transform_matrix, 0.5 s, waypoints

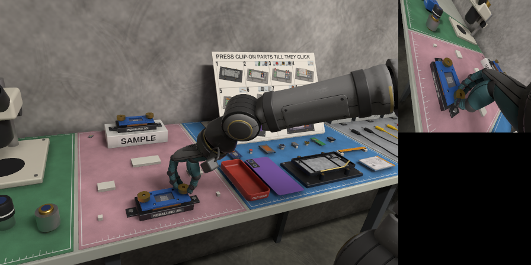R 427 -3 47, 0 -1 -100, 100 8 0, 19, tips 12 24 104, 21 55 105, 5 55 105. Base. Camera 107 358 407, 57 -70 -43, -75 -65 7
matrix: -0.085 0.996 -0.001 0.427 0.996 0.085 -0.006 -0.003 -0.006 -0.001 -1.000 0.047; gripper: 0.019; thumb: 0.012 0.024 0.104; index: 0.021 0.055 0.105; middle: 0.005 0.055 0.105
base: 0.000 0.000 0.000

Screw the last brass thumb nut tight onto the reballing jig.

matrix: 0.900 0.437 -0.004 0.427 0.437 -0.900 0.000 -0.003 -0.004 -0.002 -1.000 0.042; gripper: 0.003; thumb: 0.014 0.033 0.102; index: 0.020 0.051 0.104; middle: 0.005 0.050 0.103
